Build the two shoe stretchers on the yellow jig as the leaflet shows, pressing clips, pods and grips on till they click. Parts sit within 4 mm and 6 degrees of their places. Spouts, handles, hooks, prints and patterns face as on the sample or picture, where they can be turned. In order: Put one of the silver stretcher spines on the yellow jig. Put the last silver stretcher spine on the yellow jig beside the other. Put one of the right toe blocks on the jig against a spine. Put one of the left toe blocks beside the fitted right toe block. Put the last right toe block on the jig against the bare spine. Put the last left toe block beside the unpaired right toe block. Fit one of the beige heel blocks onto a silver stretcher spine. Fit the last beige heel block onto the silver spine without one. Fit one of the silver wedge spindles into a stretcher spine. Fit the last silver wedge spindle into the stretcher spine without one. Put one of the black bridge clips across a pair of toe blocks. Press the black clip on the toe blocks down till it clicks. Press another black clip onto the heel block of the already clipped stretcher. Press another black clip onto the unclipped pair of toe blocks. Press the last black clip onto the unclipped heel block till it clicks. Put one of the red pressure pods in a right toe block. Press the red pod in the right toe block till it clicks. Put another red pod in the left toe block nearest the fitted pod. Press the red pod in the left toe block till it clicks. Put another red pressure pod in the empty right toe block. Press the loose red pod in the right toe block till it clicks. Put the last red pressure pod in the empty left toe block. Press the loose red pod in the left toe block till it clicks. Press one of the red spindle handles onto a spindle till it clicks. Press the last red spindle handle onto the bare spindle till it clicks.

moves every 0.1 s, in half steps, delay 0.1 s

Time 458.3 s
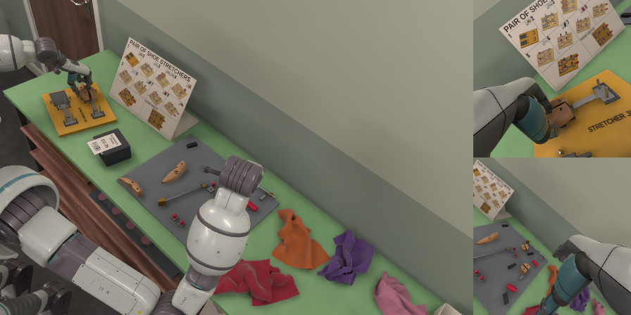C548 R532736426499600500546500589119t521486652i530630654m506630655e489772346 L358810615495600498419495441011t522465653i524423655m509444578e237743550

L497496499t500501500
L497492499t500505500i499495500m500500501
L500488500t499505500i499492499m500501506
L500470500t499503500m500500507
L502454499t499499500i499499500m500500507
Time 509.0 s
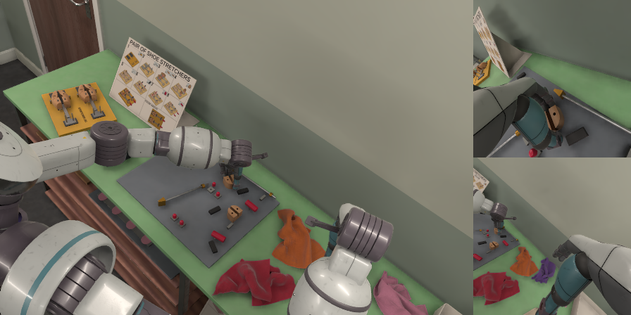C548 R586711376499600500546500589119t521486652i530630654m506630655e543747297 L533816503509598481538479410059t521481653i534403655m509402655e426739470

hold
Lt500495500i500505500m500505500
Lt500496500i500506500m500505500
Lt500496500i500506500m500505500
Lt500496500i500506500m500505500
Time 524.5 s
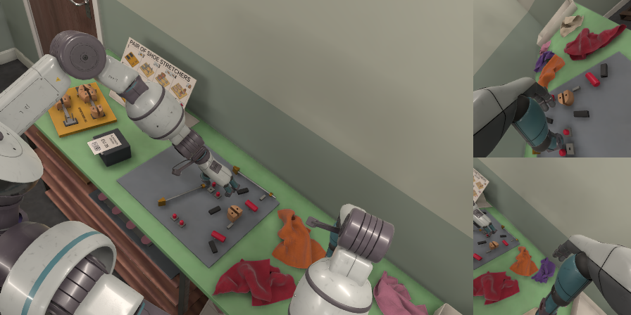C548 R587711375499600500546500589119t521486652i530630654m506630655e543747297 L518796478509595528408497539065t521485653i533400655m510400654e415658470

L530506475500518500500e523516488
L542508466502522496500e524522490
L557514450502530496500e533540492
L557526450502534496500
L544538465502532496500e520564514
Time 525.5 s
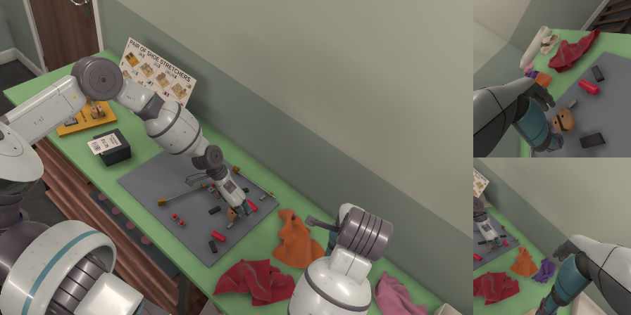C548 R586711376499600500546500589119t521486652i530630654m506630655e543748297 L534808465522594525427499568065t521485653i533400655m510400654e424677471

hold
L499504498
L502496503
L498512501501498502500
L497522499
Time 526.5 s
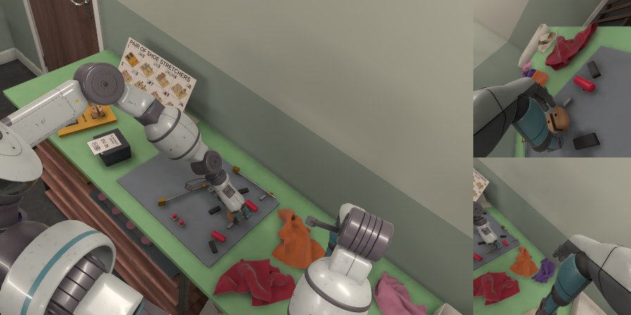C548 R587711376499600500546500589119t521486652i530630654m506630655e543747297 L534814465522594526427499568065t521485653i533400655m509400654e424682473

L500506500t500499500i501500500m499500500e499506503
Li501500500m499500500e500502500
Lt500501500i500501500m500501500
hold
Lt500498500i500502500m500502500
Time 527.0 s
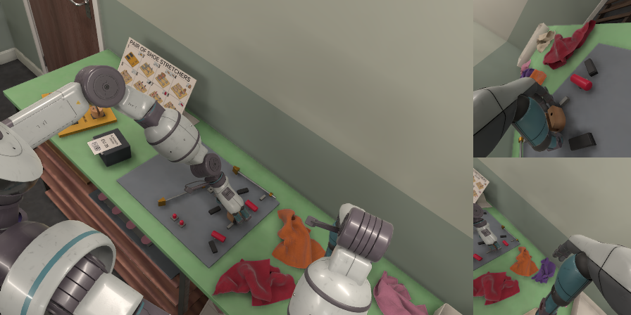C548 R587711376499600500546500589119t521486652i530630654m506630655e543747297 L534816465523594526427499568062t521483653i534401655m509401654e425684473

Lt500495500i500505500m500505500
Li500505500
Lt500496500i500505500m500505500
Lt500496500i500506500m500505500
Li500506500m500505500
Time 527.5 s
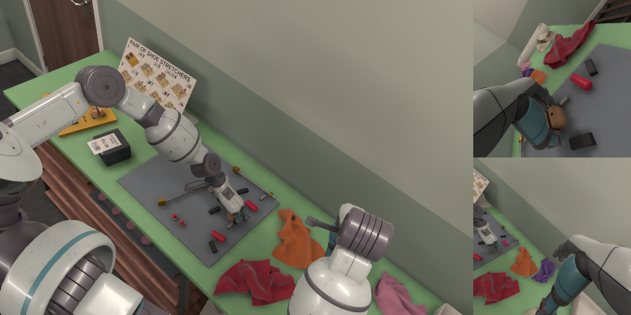C548 R586711376499600500546500589119t521486652i530630654m506630655e543747297 L534816465522594526427499568052t522479653i534407655m509406654e425684473

Lt500497500i500506500m500505500
Lt500497500i500506500m500505500
Lt500496500i500506500m500505500
Lt500501500i500500499m500501500
Lt500493499i499503499m500502499
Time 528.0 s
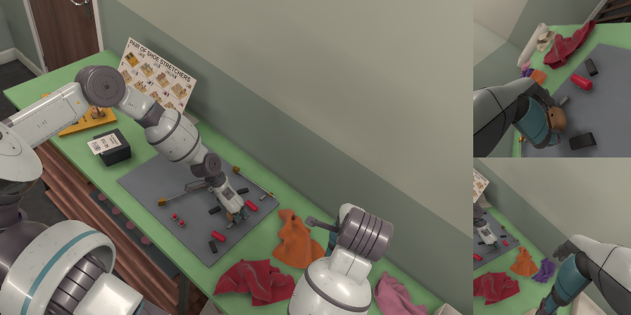C548 R586711376499600500546500589119t521486652i530630654m506630655e543747297 L534816465522594526427499568042t522476653i534414655m509413654e425684473

Lt501484497i499507498m500505498
Lt502475495i499512498m500510497
Li499512497
Lt502477495i498514497m499511497
L500494500
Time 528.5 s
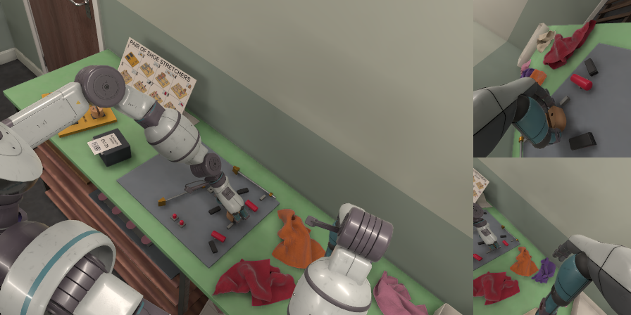C548 R586711376499600500546500589119t521486652i530630654m506630655e543747297 L534816465522594526427499568039t522473653i534414655m509414654e425684473

L500488500
L500478500
L500470500
L501460502
L501462502
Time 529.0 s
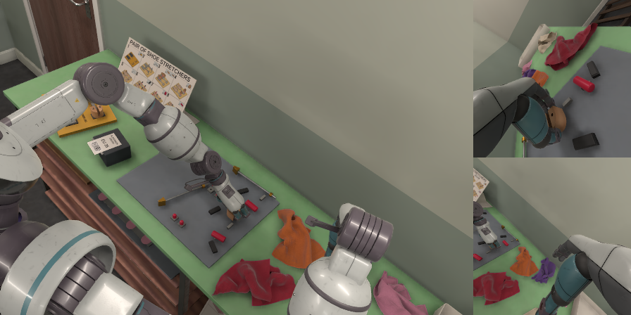C548 R587711376499600500546500589119t521486652i530630654m506630655e543747297 L534812465522594526427499568038t522473653i533415655m509415654e424681472

L500478500
L499492498
hold
hold
L501486502
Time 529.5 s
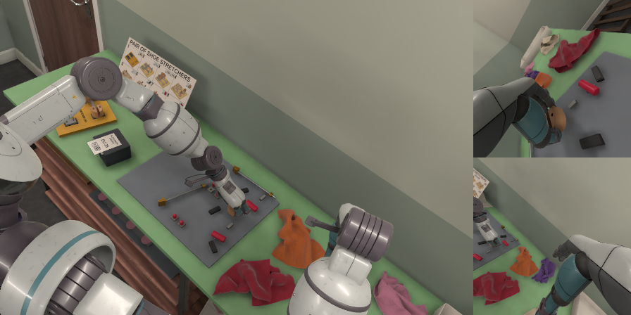C548 R586711376499600500546500589119t521486652i530630654m506630655e543747297 L534807465522594526427499568038t522473653i533415655m509415654e424676471

L497472502500496500500
L483460510500488500500
L464462521500478500500
L441468537500470500500
L425476547500464500500
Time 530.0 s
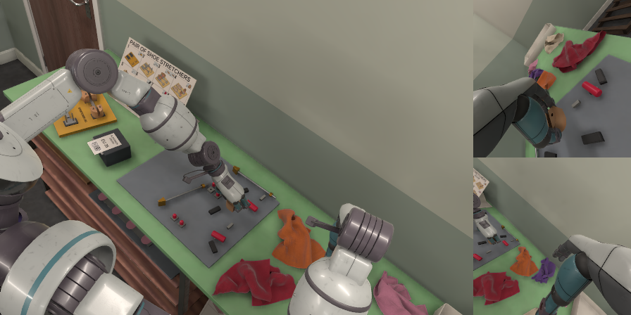C548 R587711375499600500546500589119t521486652i530630654m506630655e543747297 L531800467520594528421499562038t522473653i533415655m509415654e420669471

L413482554500460500500e429462537
L411486553500458500500e418482551
L410488556501458502500e402502565
L410490556501460502500e389524575
L408492557498460501500e377546580
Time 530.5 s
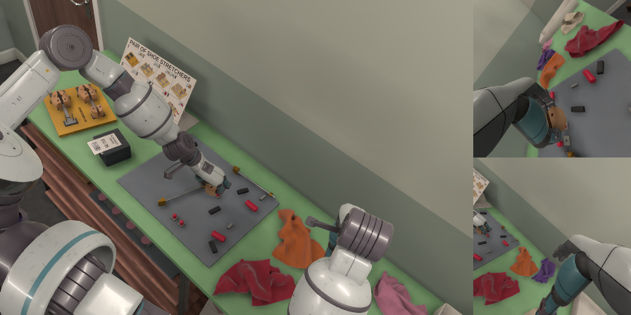C548 R587711375499600500546500589119t521486652i530630654m506630655e543747297 L510796480510594533405499531038t522473653i533415655m509415654e401663483

Re500500500 L410494556500460500500e369566577
L408496557500458500500e368582571
L408492557501458502500e378570553
L408492557501458502500e403542532
L413492556500460500500t501477495e423510515
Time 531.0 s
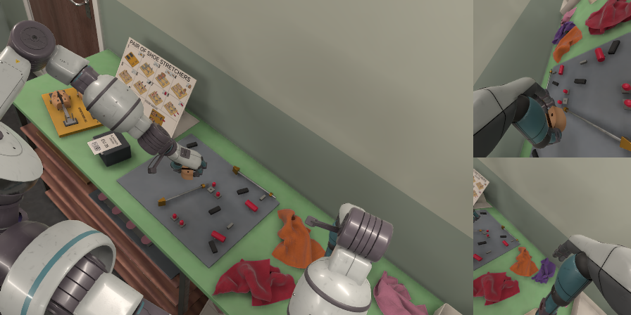C548 R586711376499600500546500589119t521486652i530630654m506630655e543747297 L486794495497594534400499495038t522473653i533415655m509415654e368679502

L412496555500460500500
L413494556501458502500
L411494557501458502500
L410496556501458502500
L409496558503458501500e440498501
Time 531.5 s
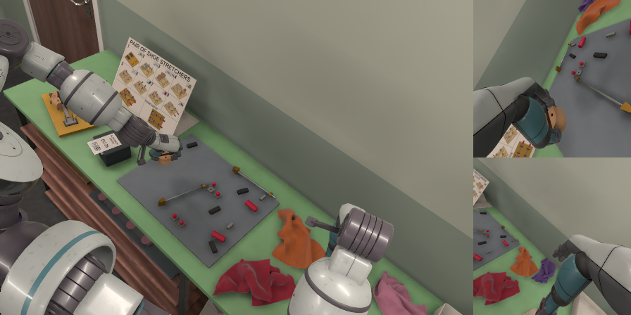C548 R587711375499600500546500589119t521486652i530630654m506630655e543747297 L462792509485594531408499460038t521474653i533415655m509415654e349681505

L410496556501458502500e443496499
L411496557501458502500e431518501
L409494558501458502500e424530501
L407496559501458502500
L407496559501460502500
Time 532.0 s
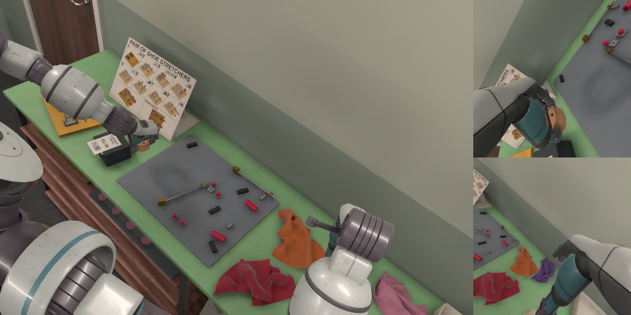C548 R587711375499600500546500589119t521486652i530630654m506630655e543747297 L439791523475594524429499430038t521474653i533415655m509415654e331685505

L410496556501460502500
L410496556501458502500
L409496558503458501500e457500490
L407496559503458501500e459498489
L406496558500460500500e456506489
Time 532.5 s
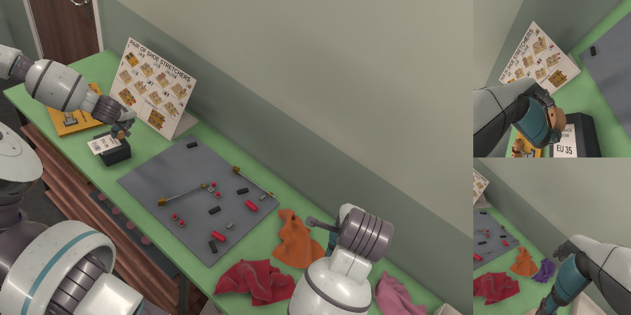C548 R587711375499600500546500589119t521486652i530630654m506630655e543747297 L415790537468594513459499409038t521474653i533415655m509415654e317687503

L406498558500458500500e447530489
L408500557501458502500e448540491
L406498558501458502500e459522489
L406502558501460502500
L407494559501460502500
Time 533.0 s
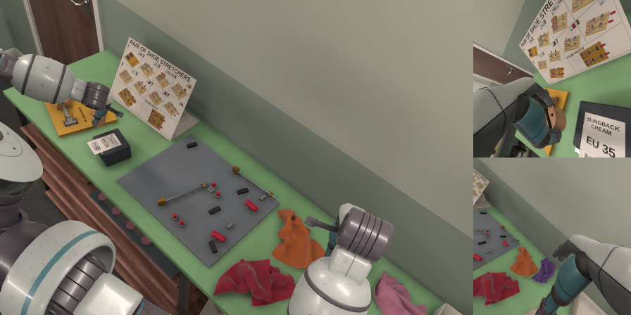C548 R586711376499600500546500589119t521486652i530630654m506630655e543748297 L391790551465594501494499400038t521474653i533415655m509415654e304692500

L407504555501460502500
L407504555501458502500
L409508554501460502500
L412514552501462502500e492510498
L428526543501466502500e501512502
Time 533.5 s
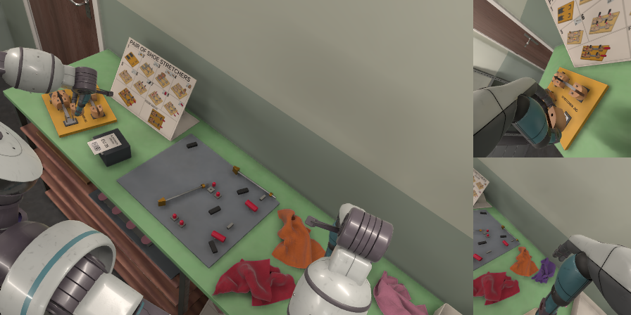C548 R586711376499600500546500589119t521486652i530630654m506630655e543747297 L367790565467594489530499405038t521474653i533415655m509415654e297695498

L449534532501472502500e508518505
L475538517501484502500e510516506
L491536505501492502500
L500520500
hold
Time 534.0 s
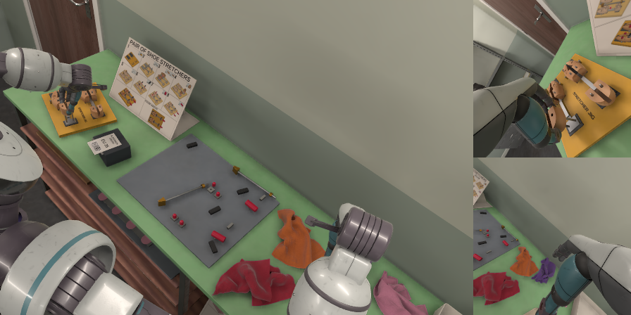C548 R586711376499600500546500589119t521486652i530630654m506630655e543747297 L356798572469593482549499413038t521474653i533415655m509415654e298699499

L500500500502502499500
hold
hold
L501504497502498499500
L501506497
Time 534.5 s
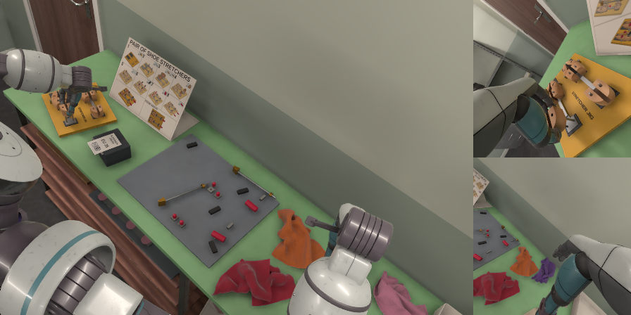C548 R586711376499600500546500589119t521486652i530630654m506630655e543747297 L356799572470594483549500413038t521474653i533415655m509415654e298699499

L499508498
L500508500
L500510500
L500512500
L500514500
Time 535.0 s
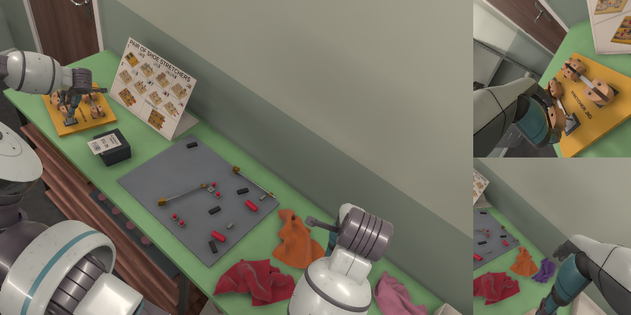C548 R586711376499600500546500589119t521486652i530630654m506630655e543747297 L356802572470594483550500413038t521474653i533415655m509415654e298700499

L500518500
L500522500
L500526500
L500528500
L500526500
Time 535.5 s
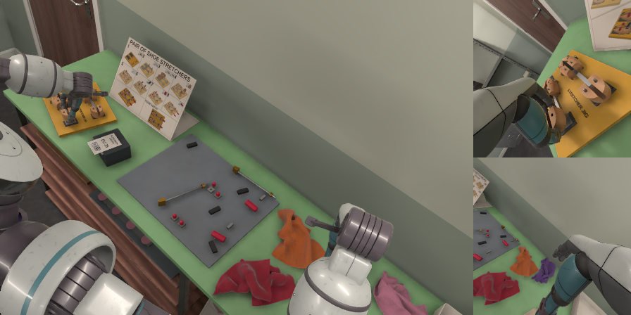C548 R586711376499600500546500589119t521486652i530630654m506630655e543747297 L356807572470594483550500413038t521474653i533415655m509415654e299702499

L500520500502500499500
L500516500
L500512500
L500508500
hold
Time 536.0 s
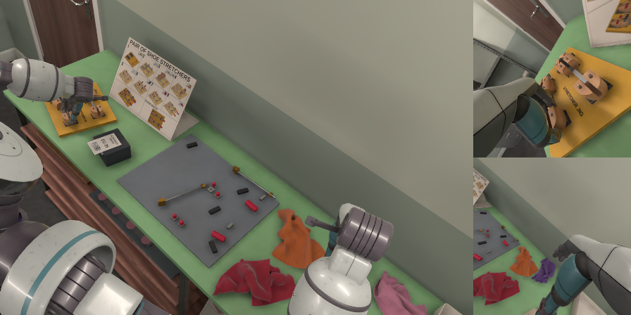C548 R586711376499600500546500589119t521486652i530630654m506630655e543747297 L356812572470594484550501413038t521474653i533415655m509415654e300705500

hold
L500502500t500488498i500507498m500505498
L500504500t501500500i500501500m500501500
Lt500501500i500499500m500499500
L500502500
L500500500t501500500i500499500m500499500
L500498500i500499500m500499500
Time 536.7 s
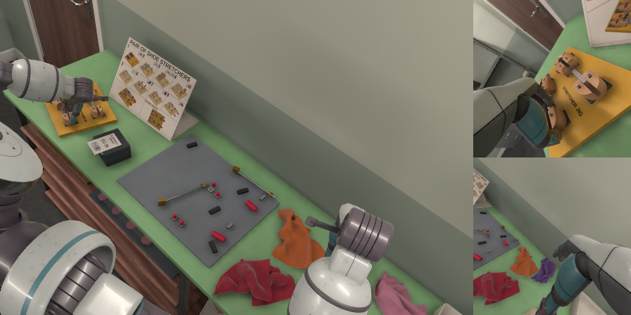C548 R586711375499600500546500589119t521486652i530630654m506630655e543747297 L356812572471594484550501413042t521476653i533414655m509413654e300705500

L500494500t500504500i500494500m500494500
L500488500t500508500i500488500m500489500
L500470500t500509500
L502452499t500496500i500505500m500503500
L510440497499504498500t500489500i500513500m500511500
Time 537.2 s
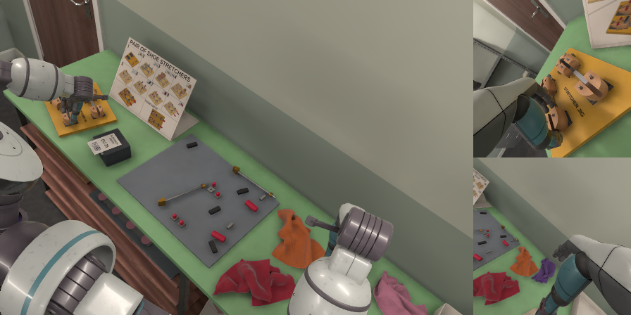C548 R586711376499600500546500589119t521486652i530630654m506630655e543747297 L356809572470594484549501413058t521482653i533403655m509404655e300704500

L523440491499506498500t500485500m500512500e495468496
L554454482501510497500t500488500i500507499m500510500
L584468473502514496500t500490500i500506500m500505500
L603484467501518495500t500498500i500506500m500505500
L610490465501520495500t500497500m500504500
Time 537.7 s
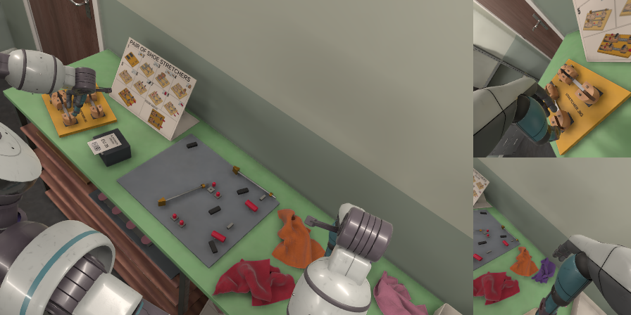C548 R586711375499600500546500589119t521486652i530630654m506630655e543747297 L366797568472595487543500410029t521467653i533417655m509418655e300698499

L611494464501520495500t500501500i500501500m500501500e555494519
L613496463503518494500t501493499i500503499m500503499e560492518
L611496464503518494500t500499500i500501500m500501500e561494517
L613496463500518493500t500498500i500502500m500501500e560500515
L610500463500518493500t500493498i500504499m500504499e562502514
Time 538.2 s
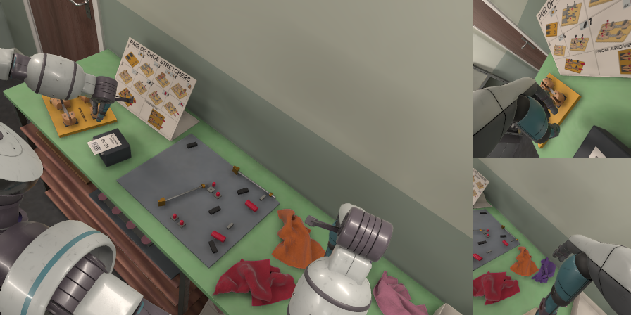C548 R586711376499600500546500589119t521486652i530630654m506630655e543747297 L391795561474596493530501404021t522463653i533422655m509421654e314696504

L611500464500518493500t500499500i500499500m501500500e565500512
L611500464500520493500t500501500m500499500
L611498464500520493500
L610500463502518492500
L611500464502518492500
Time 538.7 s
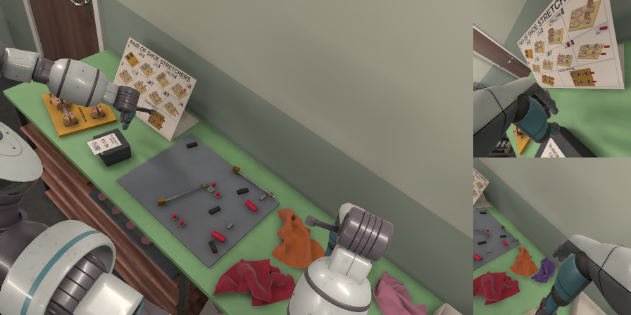C548 R586711376499600500546500589119t521486652i530630654m506630655e543747297 L422795550479598498511500401019t522462653i533422655m509422654e331697507

L611502464500518493500
L611502464500520493500e573504501
L611500464500520493500e573502498
L610500463500520493500e572508497
L610502463500518493500e573510494
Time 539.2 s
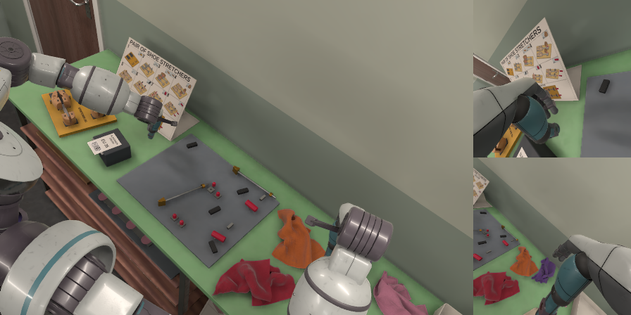C548 R586711376499600500546500589119t521486652i530630654m506630655e543747297 L451795541485599501495500400021t521462653i533422655m509421654e350698507

L611502464499518491500
L610500465499518491500
L610502465498520492500
L611504464499520494500
L611504464500518493500
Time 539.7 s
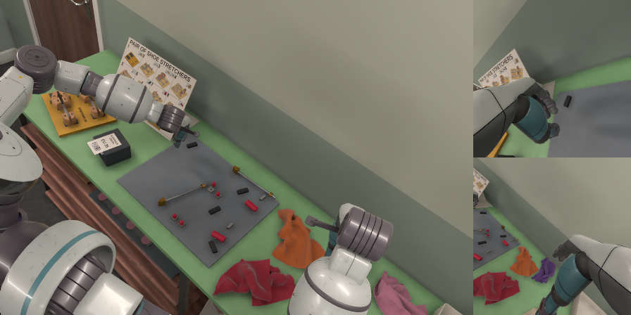C548 R586711376499600500546500589119t521486652i530630654m506630655e543747297 L479795532491600502479500402021t521462653i533422655m509421654e369702505

L611504464499518491500
L610502465498518492500
L610504465498520492500
L610506465498520492500
L610506465499520491500
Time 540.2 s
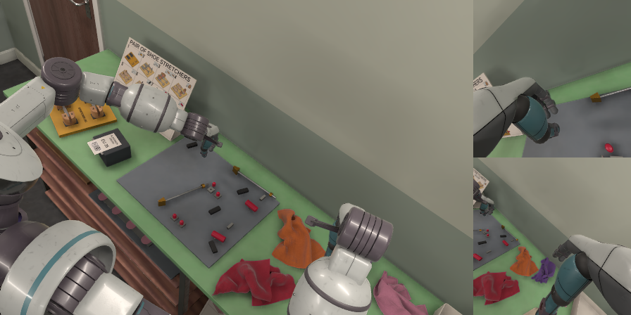C548 R586711376499600500546500589119t521486652i530630654m506630655e543747297 L508796523496600501463500407021t521462653i533422655m509421654e389707499

L612506466499518491500
L611510464499518494500
L611510467499518494500e576542452
L604514468498518492500e566570451
L595520472498516492500e556592449
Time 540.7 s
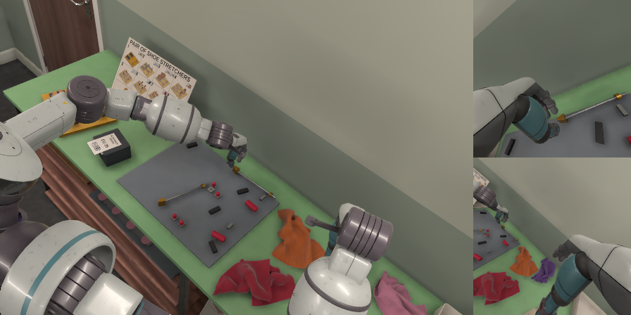C548 R586711376499600500546500589119t521486652i530630654m506630655e543747297 L536798513501600499448500415021t521462653i533422655m509421654e409714488

L571532479499514494500e544586453
L547544486500512496500e533562462
L523544496
L510534501501502497500
L501522502
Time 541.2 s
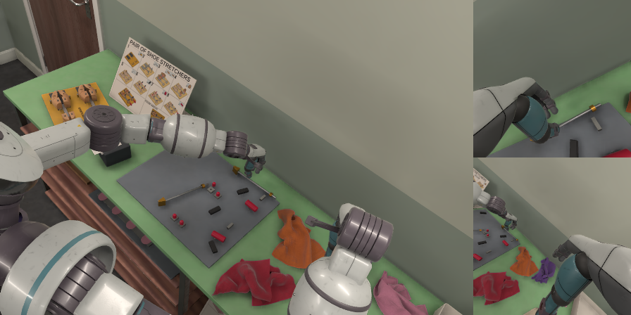C548 R587711376499600500546500589119t521486652i530630654m506630655e543747297 L553806508504600497438500421021t521462653i533422655m509421654e420731477

hold
hold
hold
hold
L500512500
L498522501
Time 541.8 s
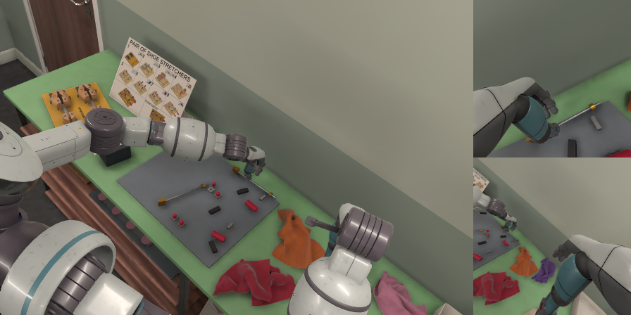C548 R586711376499600500546500589119t521486652i530630654m506630655e543747297 L553809508505600497439501421021t521462653i533422655m509421654e421733476

L500530500
L500530500
L500530500
L498528501
L500520500502502499500
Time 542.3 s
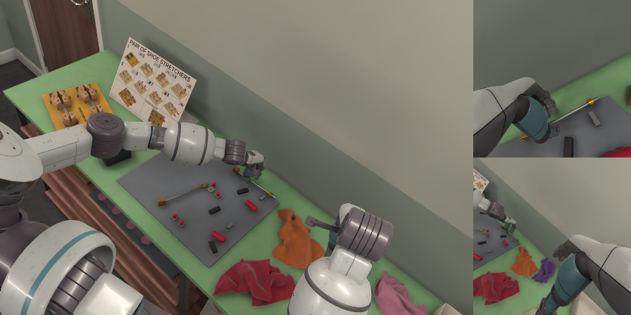C548 R587711376499600500546500589119t521486652i530630654m506630655e543747297 L553815508505600497439500421021t521462653i533422655m509421654e422736475

L500516500
hold
L498506501e500514496
Le500516496
Lt500498501i500504500m500503500
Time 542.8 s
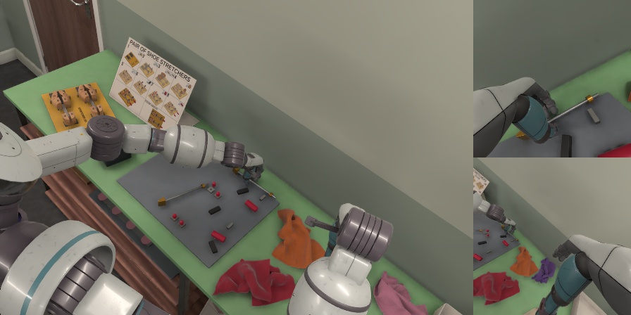C548 R586711375499600500546500589119t521486652i530630654m506630655e543747297 L553818508505600497438501422020t522462653i533422655m509421654e422738474

Lt500497501i500505500m500505500
Lt499496500i500506500
L501508502t499495500i500506500m500505500
Lt499494500i500506500m500500499
Li500506500
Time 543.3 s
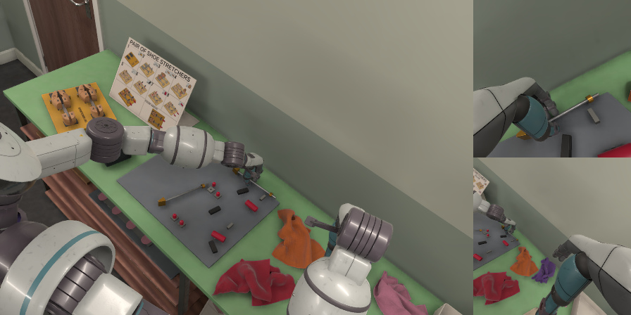C548 R586711375499600500546500589119t521486652i530630654m506630655e543747297 L553818508505600497438501422014t522461654i534428655m509425655e421739473

Lt500492499i500501499m500499499
Lt500490498
Lt500491499
Lt500493498i500503500m500501500
Lt501486495i499508498m500505498
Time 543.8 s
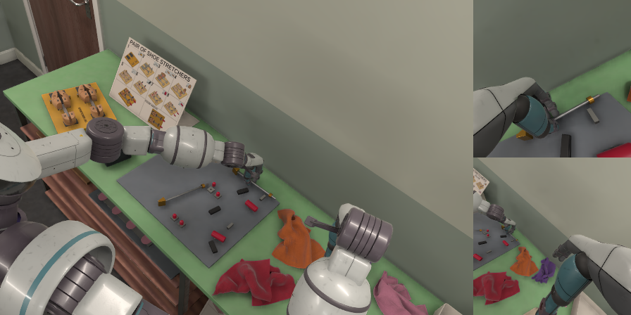C548 R586711375499600500546500589119t521486652i530630654m506630655e543747297 L553818508505600497438501422009t521456654i534430654m509424654e421739473

Lt502480492i498513496m500508497
L499506503t502478492m499508497
L499498503i497513495
L501488502
L501478502t502481493
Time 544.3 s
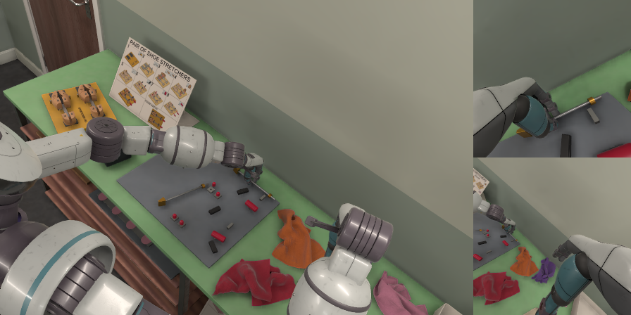C548 R586711375499600500546500589119t521486652i530630654m506630655e543747297 L553818508505600497438501422002t522453653i535431655m509429653e421739474

L500466500500500500500m500506497
L500458500
L498450497
L492448491
L481450479t504482494m499508496
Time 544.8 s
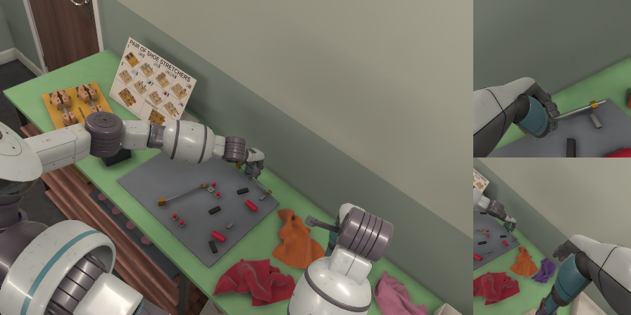C548 R586711376499600500546500589119t521486652i530630654m506630655e543747297 L553810508505600497438501422002t520452653i534432655m509427654e420735476

L470454469
L459454459
L451458448
L448460443
L446464441
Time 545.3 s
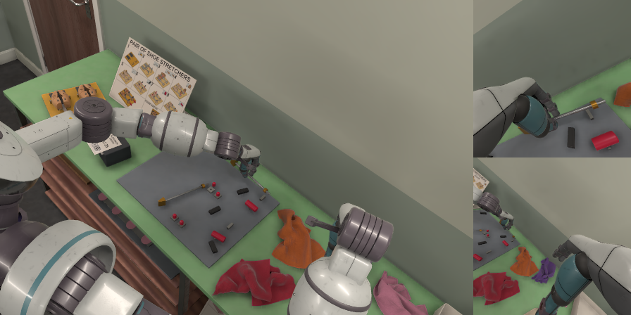C548 R587711376499600500546500589119t521486652i530630654m506630655e543747297 L545798500506600498438502421002t520452653i534432655m508427653e410728486

L450470443
L454476450
L465482460
L476490472
L486494485
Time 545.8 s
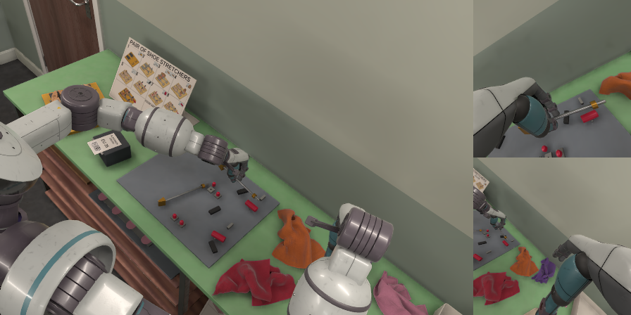C548 R586711376499600500546500589119t521486652i530630654m506630655e543747297 L533791487506600498438502422002t520452653i534432655m508427653e400724492

L494498494t505482494i497513495m500508496
hold
hold
hold
hold
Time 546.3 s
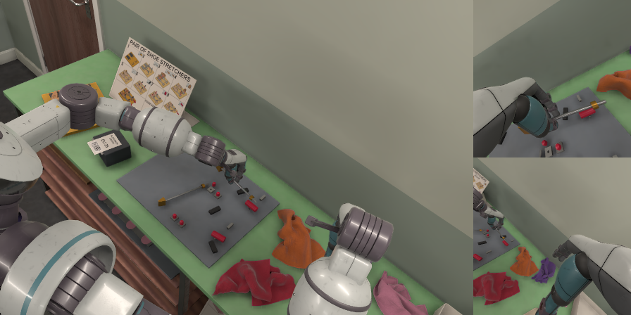C548 R587711376499600500546500589119t521486652i530630654m506630655e543747297 L531791485505600497438501422002t521453653i534432655m509427653e399724493

B500502500
B501505500
B503509500
B504513500
B505517500
B505521500
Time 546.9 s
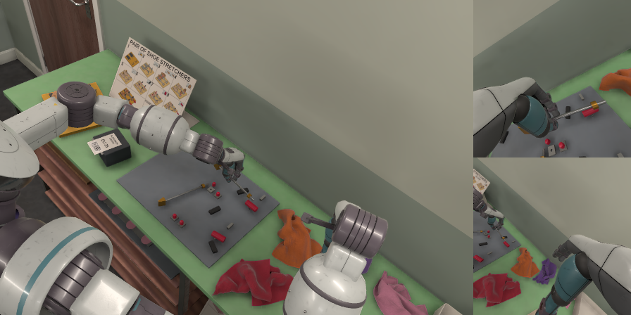C548 R584711378499600500546500589119t521486652i530630654m506630655e540747300 L529791487505600497438501422002t521453653i534432655m509427653e397724495

B506524500
B507527500
B508530500
B509532500
Lt506482494i496513495m499509496 B509534501
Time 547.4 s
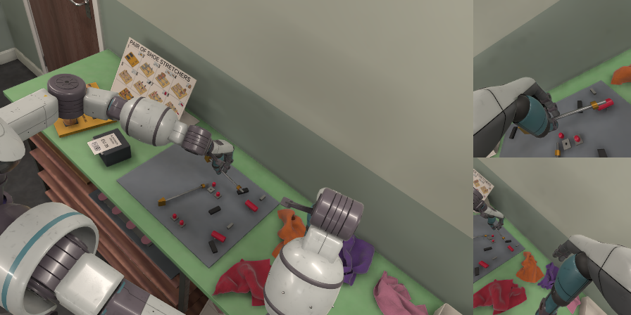C548 R573711387499600500546500589119t521486652i530630654m506630655e531747308 L518791497505600497438501422002t521453653i534432655m509427653e387724504

B510537501
L499498498 B510539500
B511540500
B511540500
B511541501
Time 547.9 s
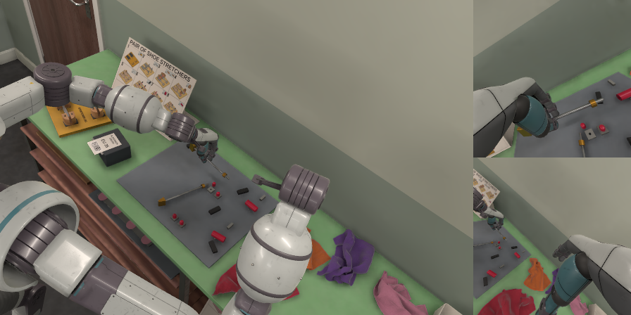C548 R558711401499600500546500589119t521486652i530630654m506630655e516747322 L503790510505600497438501421002t521453653i533432655m508429653e373724517

B511542500
B511542500
B511541500
B511540500
B510539500
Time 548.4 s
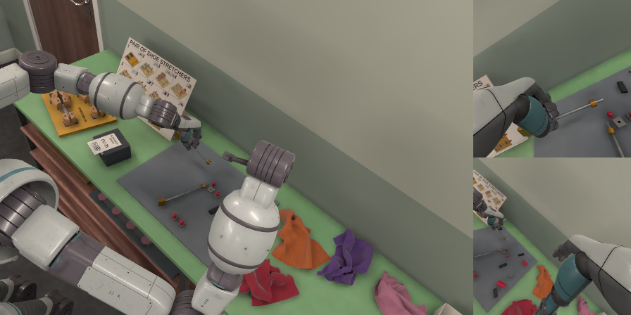C548 R542711416499600500546500589119t521486652i530630654m506630655e500747336 L487791525505600497438501421002t521453653i533432655m508429653e356724532

B510537500
B509535501
B509533501
B508531500
B508528500
